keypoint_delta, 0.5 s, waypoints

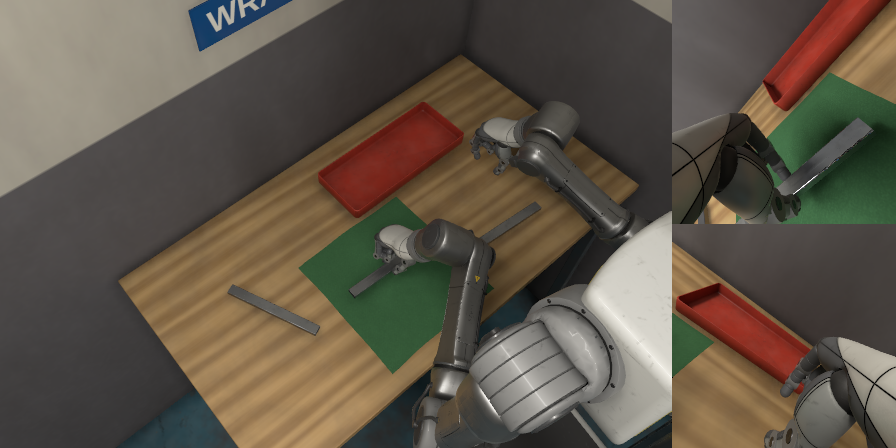R 308 1136 870, 0 100 0, -63 0 78, 25, tips 14 22 134, 17 79 135, 7 47 80, -11 44 72. L 89 1229 666, -16 98 -13, 63 0 -78, 9, tips 16 -33 134, 17 -67 135, 7 -48 67, -11 -46 60. Base. Camera 1269, -2 85 53, 100 3 0

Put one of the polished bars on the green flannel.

R500500500499500500499500500t500500500i500500500m500500500r501500500 L499520500494500507505500493t501489497i501511497m500500500r500500500 B500500500
